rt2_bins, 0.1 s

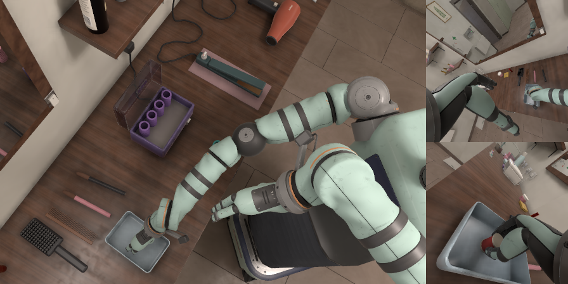R 659 -70 835, 2 -4 -100, 94 35 0, 23, tips 13 22 104, 18 58 105, 4 57 106. L 466 -46 1351, 0 0 -100, -100 0 0, 81, tips 13 10 103, 18 -89 104, 3 -89 105. Camera 636 22 1985, -22 -29 -93, -95 27 15

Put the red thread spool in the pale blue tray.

0 128 128 128 128 128 128 226 128 123 129 128 132 129 128 130 128 128 128 128 128 128 128 0 128 128 128 128 128 128 128 128 128
